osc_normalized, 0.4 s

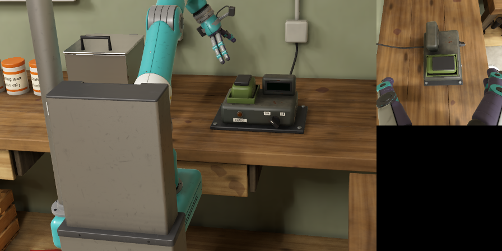R 560 -114 217, 5 -55 -83, -100 -1 -5, 106, tips 0 -84 109, 10 82 110, -10 81 111. Camera -1220 -439 795, 88 23 -41, 23 -97 -6

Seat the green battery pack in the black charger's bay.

done
